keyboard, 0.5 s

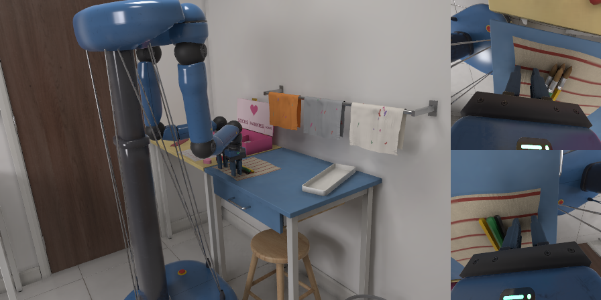R 10 623 1681, -1 100 1, -85 0 -52, 24. L -57 622 1799, -1 100 0, 85 1 52, 23. Base. Camera 1431, -2 29 96, 100 7 0

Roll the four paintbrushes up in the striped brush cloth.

R> d4 f2 w3 z23 L> d3 f1 w2 z23
